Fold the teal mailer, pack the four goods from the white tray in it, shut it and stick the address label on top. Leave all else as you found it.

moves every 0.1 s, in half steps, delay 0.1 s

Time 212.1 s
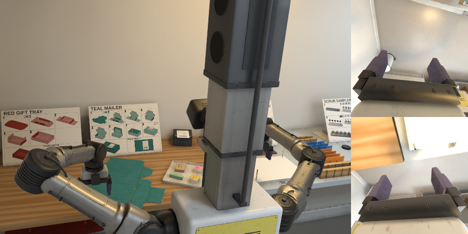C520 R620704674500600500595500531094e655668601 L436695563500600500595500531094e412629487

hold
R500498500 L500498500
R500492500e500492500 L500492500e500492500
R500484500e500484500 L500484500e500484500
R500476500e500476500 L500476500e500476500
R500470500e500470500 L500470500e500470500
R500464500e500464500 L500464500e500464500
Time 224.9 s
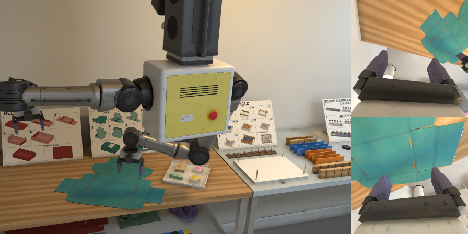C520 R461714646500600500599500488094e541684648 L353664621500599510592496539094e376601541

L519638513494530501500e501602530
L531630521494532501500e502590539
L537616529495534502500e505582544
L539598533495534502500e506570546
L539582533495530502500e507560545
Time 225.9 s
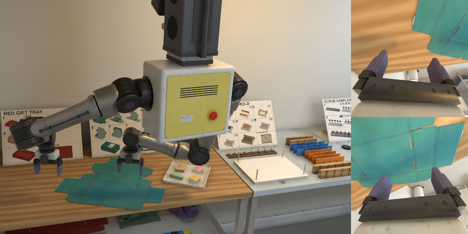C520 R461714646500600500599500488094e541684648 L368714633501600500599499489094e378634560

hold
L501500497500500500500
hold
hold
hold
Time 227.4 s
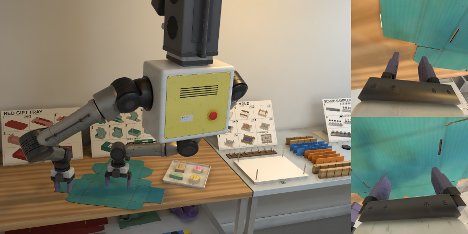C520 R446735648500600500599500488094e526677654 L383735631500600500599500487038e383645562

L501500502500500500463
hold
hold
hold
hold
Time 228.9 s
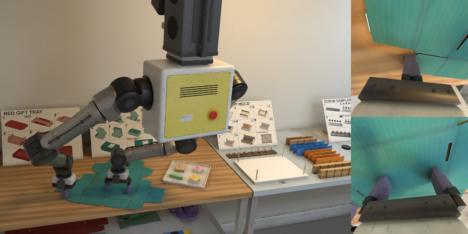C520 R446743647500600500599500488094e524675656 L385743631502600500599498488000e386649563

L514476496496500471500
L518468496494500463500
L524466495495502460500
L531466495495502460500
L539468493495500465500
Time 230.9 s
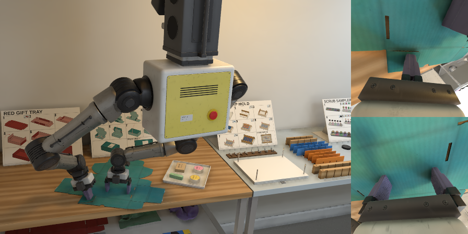C520 R446743647500600500599500488094e524675656 L416741627534594496593466489000e389653561

L503508497500500500500
hold
L501504497
L491484500500500504500
L478460499501500511500
L461450502503500516500
L452458505502500519500
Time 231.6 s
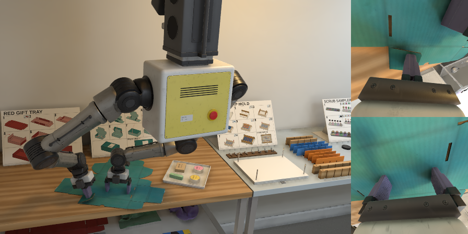C520 R446743647500600500599500488094e524675656 L412735627528596497595471488000e386648559

L443474506501500522500
L437486511504500523500
L451500533503500516500
L466510560501500511500
L476516581500500509500
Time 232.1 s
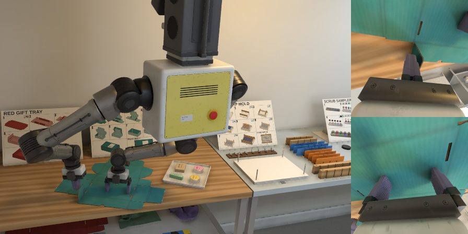C520 R446743647500600500599500488094e524675656 L399731633511599499599489488000e385648564

L476516588502500508500e515532577
L477516590502500508500
L475516590502500508500
L477518590502500508500
L477518590502500508500
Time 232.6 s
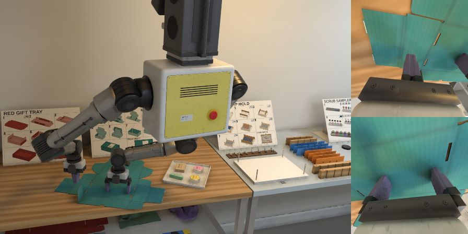C520 R446743647500600500599500488094e524675656 L393735655505600500599495488000e389654581

L484524586501500506500
L494530582500500504500
L500530564
L505524544
L511514519501500502500
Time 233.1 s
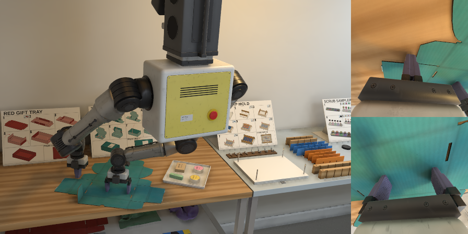C520 R446743647500600500599500488094e524675656 L390742679501600500599499488000e401660608

L518504505
L514496498498500492500
L507486497498500481500
L512476497497500470500
L516470497495500465500
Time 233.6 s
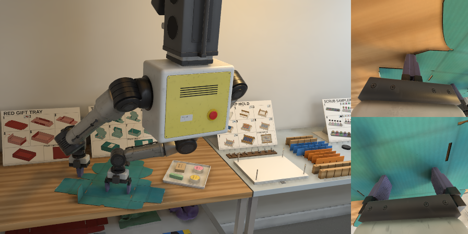C520 R446743647500600500599500488094e524675656 L392741680506600499599494488000e401660608

L523466496495500460500
L531466495495500460500
L536470492496500467500
L541476492497500470500
L545482493497500475500
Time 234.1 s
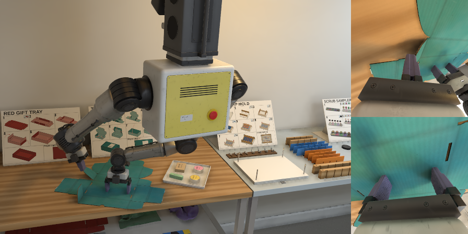C520 R446743647500600500599500488094e524675656 L397731680540592495591460489000e400658609

L547488492498500481500
L549498491
L547504492
L551508492500500500500e501510484
L549510493500500504500e500510485
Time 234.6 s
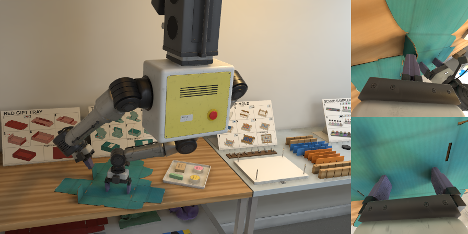C520 R446743647500600500599500488094e524675656 L409729678549587494586451490000e400661605

L545524493501500506500
L539536493502500510500
L531542495501500513500
L524542495502500514500
L515534495502500514500
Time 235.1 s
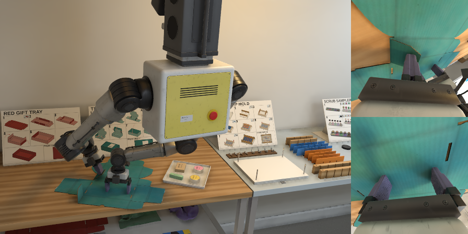C520 R446743647500600500599500488094e524675656 L420737677541591495590459489000e404665603

L509526496501500513500
hold
L502508499
hold
hold
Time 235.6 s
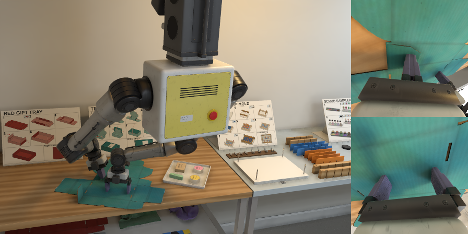C520 R446743647500600500599500488094e524675656 L422741677534594496593465489000e405666603

L491482500501500506500
L477460502501500513500
L460452505501500517500
R502518499 L452460505502500519500
R504502500 L443474504503500521500
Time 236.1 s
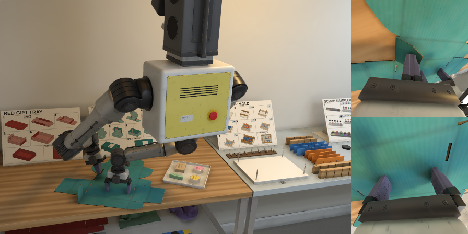C520 R446743647500600500599500488094e524675656 L414732678523597497597477489000e399662601

R507486501500498500491 L438486500502500523500
R517476508 L455498470502500523500
R526472514501500502478 L476508434503500521510
R541478517 L496514418503500516508
R548480522500500500474 L511512427501500513521
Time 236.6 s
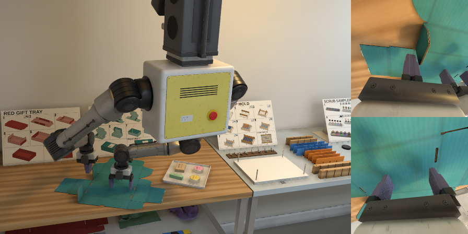C520 R450737649500600501599501488080e529677659 L404731668505600500599495488000e394659594

R553484529e554506532 L527510448
R555492530499500498479e557504533 L541510466501500502534
R558498531e557504529 L547510474
R557500529500500500482e557504524 L547510474498500501534
R556502527e558502522 L547510474
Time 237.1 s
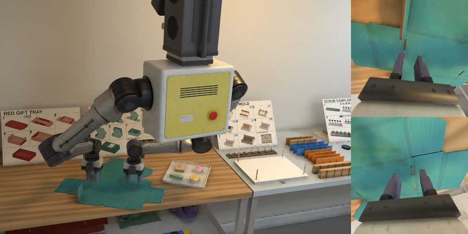C520 R467734658500600500599500488036e547679669 L415734656500600500599500488036e394660582

R557502529500500500482e556500521 L547512474499500498532
R557502529e556498521 L544516476
R555500530500500500486 L537522479500500500526
R552500527 L523526487
R548502524499500498491 L512528492
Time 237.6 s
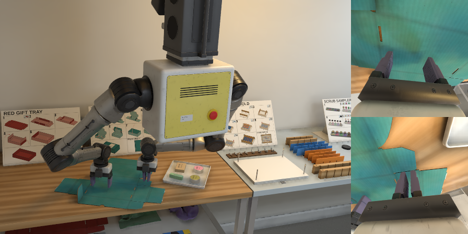C520 R481734665499600501599501488007e560678673 L425738650500600500599500488077e396663579

R537502518 L504524498
R529502515 L500520500
R515500509 L497520499
L500518500
L500520500
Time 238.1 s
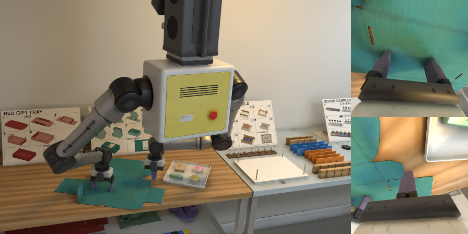C520 R488734669500600500599500488000e569677676 L426742650500600500599500488080e399665579

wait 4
R503500501
hold
hold
R503518501
R503536501
R502540499
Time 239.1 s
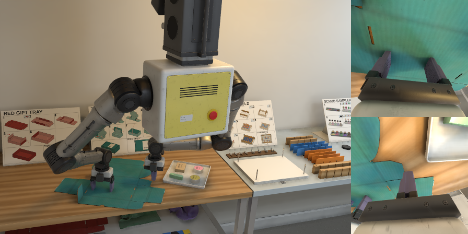C520 R488738669500600500599500488000e569678674 L426742650500600500599500488080e399665579

R500534500e494504496
R493522503
R486504504501502502500
R486494504502500510500
R495484502502500519500
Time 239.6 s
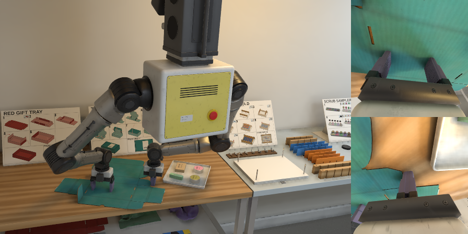C520 R487743669499600500599501488000e567679674 L426742650500600500599500488080e399666579

R503502501498500496500 L503500501
hold
R497504499500500496500
R502500499
hold
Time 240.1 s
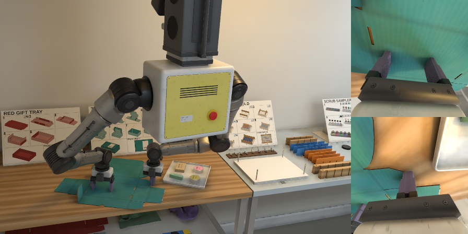C520 R487743669499600500599501488000e567679674 L426742650500600500599500488080e399666579

L500502500
L500508500
L501514497
L501520497
L503524497
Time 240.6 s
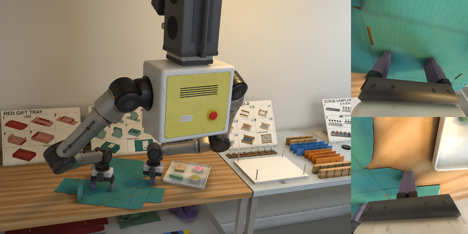C520 R487743669499600501599501488000e567679674 L426742650500600500599500488080e399666579

hold
hold
L506526493
L509526491
R498502501499500498500
R494502501
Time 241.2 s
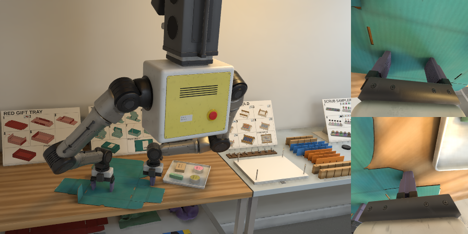C520 R486743669500600500599501488000e566679674 L426742650500600500599500488080e399666579

R494496501502500508500
R494486501502500519500
R490474502503500530500
R484466503504500538500
R477460504505500540500
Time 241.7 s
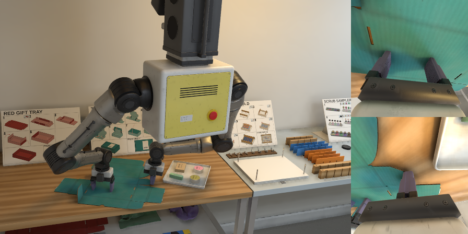C520 R486740669486599501598515488000e574679673 L426742650500600500599500488080e399666579

R470460503505500540500e533496500
R464466503505500535500
R460474505504500529500
R456482505502500523500
R456490505502500519500
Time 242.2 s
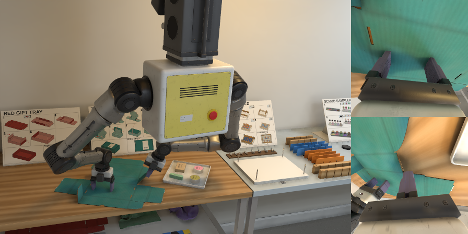C520 R478730670456590505589544489000e579678673 L426742650500600500599500489080e399666579

R458498504
R460506505
R458512504
R458518504499500494500e444500503
R462534504497500488500e440498503
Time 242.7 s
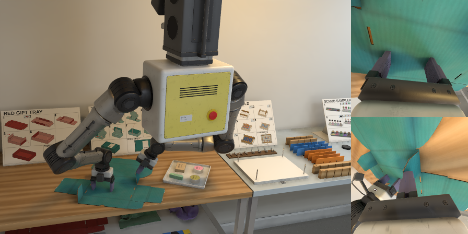C520 R465728672450586506586550490000e568679673 L426742650500600500599500489080e399666579

R469546503498500486500e439500497
R472544502498500486500e444500493
R480542500498500486500e448496493
R489534501498500486500
R496526500499500487500
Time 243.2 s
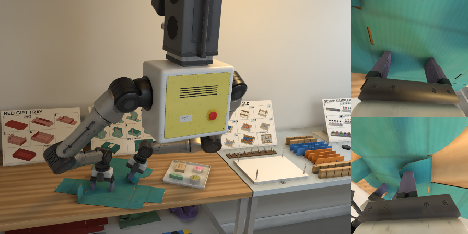C520 R456739673462592504592539489000e553679671 L426742650500600500599500489080e399666579

R500516500500500491500
hold
R502508499500500500500
hold
R504504498500500500500
R514484498500500496500
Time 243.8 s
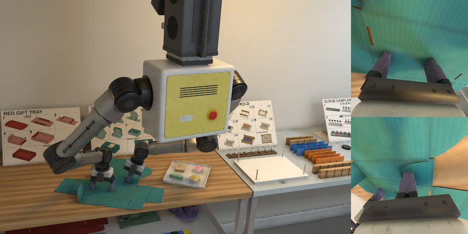C520 R456741673467594504594533489000e551678671 L426742650500600500599500489080e399666579

R528462498499500489500
R540452497498500486500
R550460495498500481500
R562474491496500477500e525492521
R567490487495500476500
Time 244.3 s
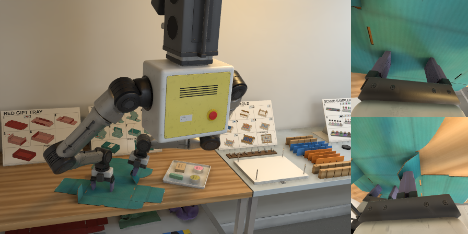C520 R466731672481598502597519489000e557677676 L426742650500600500599500489080e399666579

R554502464498500481500
R537512437499500487500
R530518416498500492500
R529516410498500492500e505520463
R529518405498500492500e502520462
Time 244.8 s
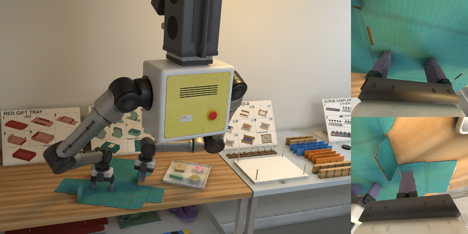C520 R476733655493600501599507488000e560681669 L426742650500600500599500489080e399666579

R530518407498500492500e501520458
R530518407498500492500e501520453
R526520409498500492500e497518451
R518526410499500494500e492518449
R511532418500500496500e487516449
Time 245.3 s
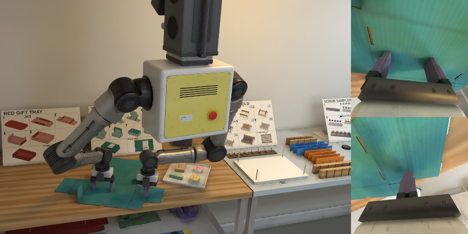C520 R482739630499600500599501488000e560686657 L426742650500600500599500489080e399666579

R504530432e487512457
R500524452
R492514477
R487502495
R491494500500500509500
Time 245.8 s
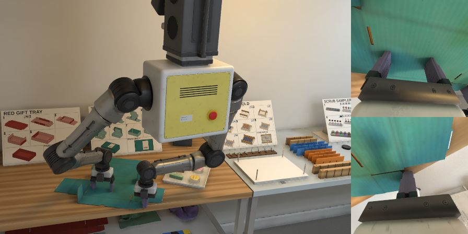C520 R481743619500600500599500488000e557688649 L426742650500600500599500489080e399666579

R494486501502500519500
R489474501503500530500
R485466500503500536500
R479462503503500540500
R470462503503500540500e528498514
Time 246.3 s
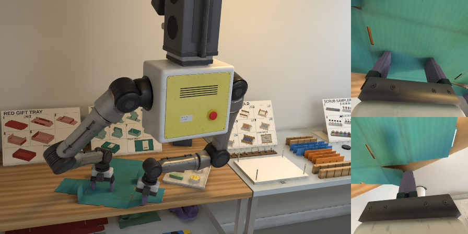C520 R479737620475597503596525489000e565688651 L426742650500600500599500488080e399666579

R464466503503500536500e512496512
R459472506503500530500
R456480505502500523500
R456488505502500519500
R459498506
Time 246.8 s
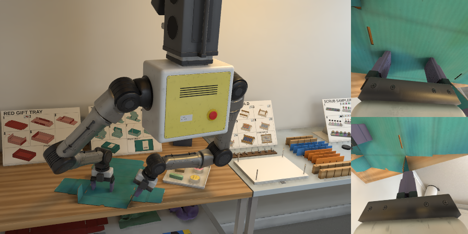C520 R468728621452587506587549490000e565687652 L426742650500600500599500488080e399666579

R460504505
R456506505499500498500e454498501
R456510505498500496500e450494501
R459522506498500492500e449494495
R464536503499500489500e451494489
